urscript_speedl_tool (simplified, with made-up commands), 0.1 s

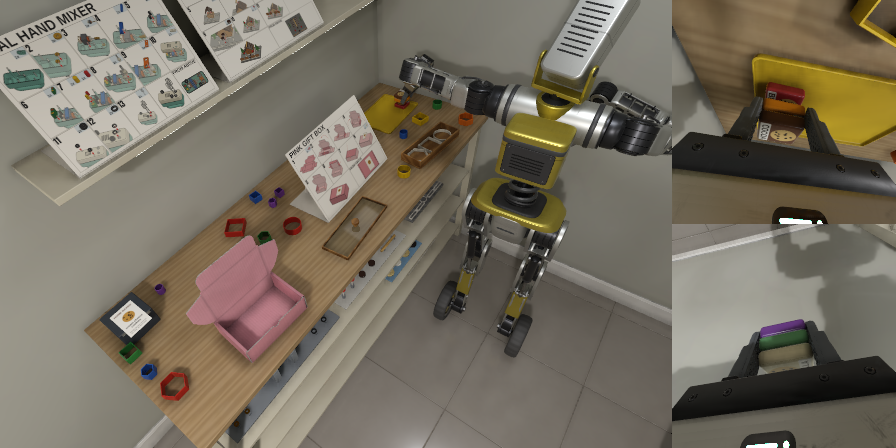R 846 991 1282, 23 91 33, -82 0 57, 56. L 229 1079 1738, -32 91 26, -63 0 -78, 56. Base. Camera 1133, -7 74 67, 100 10 0

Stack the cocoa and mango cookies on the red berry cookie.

right: speedl(in_tool([0.000, 0.000, 0.000, 0.00, 0.00, 0.00]), a=5)
right: rq_move(144)
left: speedl(in_tool([0.015, -0.005, 0.029, 0.00, 0.00, 0.00]), a=5)
left: rq_move(140)
set_base([0.000, 0.000, 0.00])
